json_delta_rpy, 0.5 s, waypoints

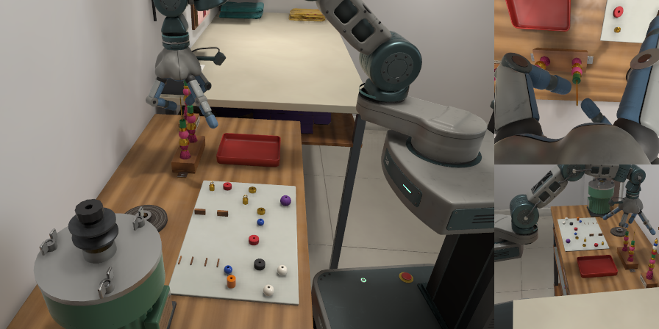R 649 -163 158, 0 1 -100, 79 61 0, 27, tips 0 -23 128, 123 0 139, 0 23 127, -124 0 138. Base. Camera 571 719 555, -8 -84 -53, -100 9 1

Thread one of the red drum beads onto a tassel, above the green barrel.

{"arm": {"position": {"x": -41.0, "y": 46.0, "z": 25.5}, "rotation": {"roll": 0.3, "pitch": 0.3, "yaw": 15.1}, "grip": 0.18, "thumb": {"thumb_x": 0.0, "thumb_y": -0.1, "thumb_z": 0.1}, "index": {"index_x": 0.3, "index_y": 0.0, "index_z": -0.7}, "middle": {"middle_x": 0.0, "middle_y": 1.0, "middle_z": 1.0}, "ring": {"ring_x": 0.4, "ring_y": 0.0, "ring_z": 0.8}}, "base": {"forward": 0.1, "left": 0.0, "turn_left": 0.0}}
